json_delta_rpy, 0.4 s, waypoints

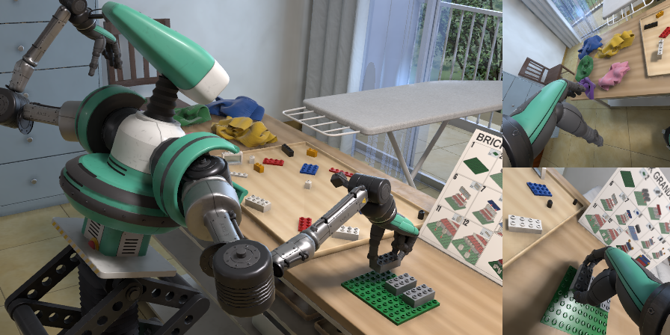R 415 -439 57, 0 1 -100, 100 -2 0, 59, tips 16 10 125, 24 84 126, 6 84 125, -10 43 56, -22 42 51. L 196 471 289, -2 0 -100, -90 -43 2, 96, tips 15 12 123, 21 -106 124, 4 -106 125, -13 -107 122, -28 -104 102. Base. Camera -512 -1130 719, 57 72 -39, 80 -60 5

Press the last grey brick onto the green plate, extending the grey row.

{"right": {"position": {"x": 0.2, "y": -0.1, "z": -10.3}, "rotation": {"roll": 0.0, "pitch": 0.0, "yaw": 0.5}, "grip": 0.45, "thumb": {"thumb_x": 1.0, "thumb_y": 17.9, "thumb_z": -2.0}, "index": {"index_x": -0.3, "index_y": -8.8, "index_z": -0.9}, "middle": {"middle_x": -0.2, "middle_y": -9.4, "middle_z": -1.6}, "ring": {"ring_x": -0.3, "ring_y": -0.5, "ring_z": 0.5}, "little": {"little_x": 0.7, "little_y": -0.9, "little_z": 0.6}}, "left": {"position": {"x": 0.1, "y": -0.1, "z": 0.0}}}
